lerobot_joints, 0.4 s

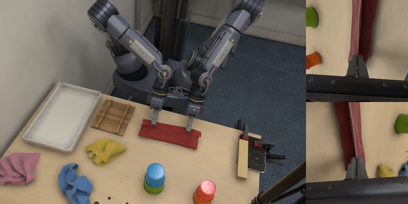R joints -30 42 30 111 -72 57 10, 390 82 62, 48 2 -87, 87 6 48, 2. L joints 5 0 9 139 -62 24 -33, 374 230 65, 49 3 -87, -87 -5 -49, 2. Torso joints 326. Base. Camera 1049 234 988, -63 -16 -76, -31 95 6
{"right_j1.pos": -30.2, "right_j2.pos": 41.7, "right_j3.pos": 29.7, "right_j4.pos": 111.1, "right_j5.pos": -72.4, "right_j6.pos": 56.6, "right_j7.pos": 10.3, "right_grip.pos": 2, "left_j1.pos": 4.5, "left_j2.pos": -0.3, "left_j3.pos": 9.0, "left_j4.pos": 138.7, "left_j5.pos": -62.0, "left_j6.pos": 24.3, "left_j7.pos": -33.3, "left_grip.pos": 2, "t1.pos": 325.6, "forward.pos": 0.0, "left.pos": 0.0, "turn_left.pos": 0.0}

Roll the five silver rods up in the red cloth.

{"right_j1.pos": -34.9, "right_j2.pos": 42.7, "right_j3.pos": 26.5, "right_j4.pos": 116.9, "right_j5.pos": -81.9, "right_j6.pos": 55.6, "right_j7.pos": 23.2, "right_grip.pos": 3, "left_j1.pos": 5.5, "left_j2.pos": 0.4, "left_j3.pos": 8.3, "left_j4.pos": 146.6, "left_j5.pos": -98.4, "left_j6.pos": 20.6, "left_j7.pos": 2.7, "left_grip.pos": 3, "t1.pos": 325.6, "forward.pos": 0.0, "left.pos": 0.0, "turn_left.pos": 0.0}
